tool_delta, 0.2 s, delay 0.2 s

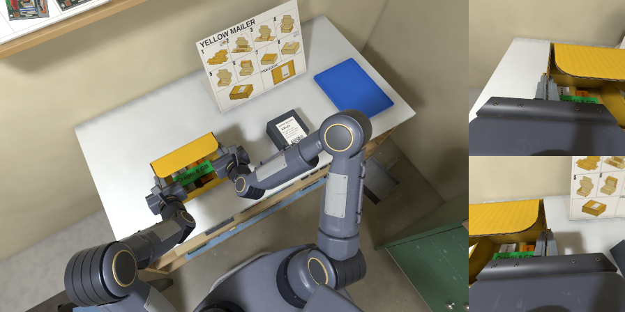R -84 926 436, -45 45 77, 86 -1 51, 2. L -276 925 324, -45 45 77, 87 1 50, 2. Base. Camera 1078, -3 92 40, 100 3 0

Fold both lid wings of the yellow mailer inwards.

R470499497499531502498 L470502497501531498498 B500500500
